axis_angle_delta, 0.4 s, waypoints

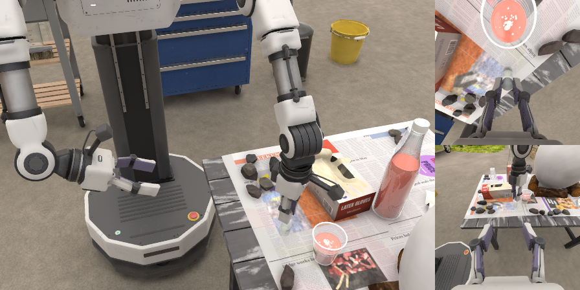R 618 -13 227, 4 91 -42, 100 -3 1, 60. L 680 281 94, -1 0 -100, 64 -76 -1, 21. Camera 1215 -38 803, -74 21 -64, 27 96 0

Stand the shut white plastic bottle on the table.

right position: 0.0 0.0 0.0; rotation: -0.31 -0.06 0.95 0.5
left position: 0.0 0.0 -1.8; rotation: 0.29 -0.94 -0.17 0.3; gripper: 1.6
